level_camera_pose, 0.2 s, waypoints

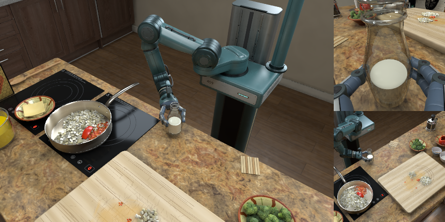R 27 743 784, 24 26 -93, -97 0 -25, 53, tips 0 -36 122, 10 32 123, -10 32 123. Camera 816, 0 66 75, 100 0 0
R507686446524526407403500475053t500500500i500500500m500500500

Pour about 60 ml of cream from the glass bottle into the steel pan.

R507682446524526407403500475039t500527493i500477495m500476495
